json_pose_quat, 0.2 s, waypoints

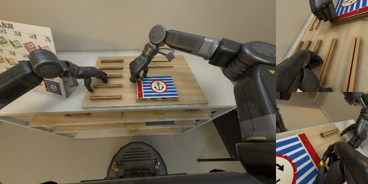R 478 -30 893, 0 -1 -100, -47 88 -1, 4, tips 17 33 105, 19 61 107, 6 43 69, -10 40 61, -21 39 55. L 461 187 883, 1 0 -100, -70 71 -1, 69, tips 15 -5 124, 21 -89 125, 5 -89 125, -13 -89 122, -27 -92 108. Base. Head -3 47. Camera 142 -4 1270, 57 -4 -82, -5 -100 1
{"right": {"position": [0.478, -0.030, 0.893], "rotation": [0.000, 0.240, -0.971, 0.003], "gripper": 0.004, "thumb": [0.017, 0.033, 0.105], "index": [0.019, 0.061, 0.107], "middle": [0.006, 0.043, 0.069], "ring": [-0.010, 0.040, 0.061], "little": [-0.021, 0.039, 0.055]}, "left": {"position": [0.461, 0.187, 0.883], "rotation": [0.002, -0.379, 0.925, -0.002], "gripper": 0.069, "thumb": [0.015, -0.005, 0.124], "index": [0.021, -0.089, 0.125], "middle": [0.005, -0.089, 0.125], "ring": [-0.013, -0.089, 0.122], "little": [-0.027, -0.092, 0.108]}, "base": [0.000, 0.000, 0.000], "head": [-0.054, 0.821]}

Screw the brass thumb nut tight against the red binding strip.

{"right": {"position": [0.478, -0.030, 0.894], "rotation": [0.000, 0.020, -1.000, -0.001], "gripper": 0.000, "thumb": [0.019, 0.042, 0.101], "index": [0.020, 0.051, 0.102], "middle": [0.006, 0.043, 0.066], "ring": [-0.010, 0.040, 0.058], "little": [-0.021, 0.039, 0.053]}, "left": {"position": [0.460, 0.187, 0.878], "rotation": [0.000, -0.379, 0.925, -0.001], "thumb": [0.016, -0.006, 0.124], "index": [0.021, -0.088, 0.125], "little": [-0.027, -0.092, 0.109]}}
